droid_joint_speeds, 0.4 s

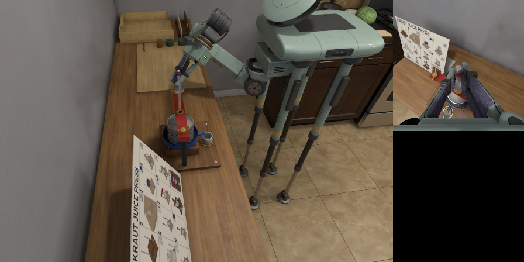R joints 24 118 -46 99 -93 98 53, 652 281 369, 65 37 -67, 50 -86 1, 11. Torso joints 611. Base. Camera 709 1066 907, -11 -69 -71, -99 15 1

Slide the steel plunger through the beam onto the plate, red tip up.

[0.01, -0.01, -0.01, 0.03, 0.00, -0.01, 0.02, 1.00, 0.000, 0.000, 0.000, 0.000]
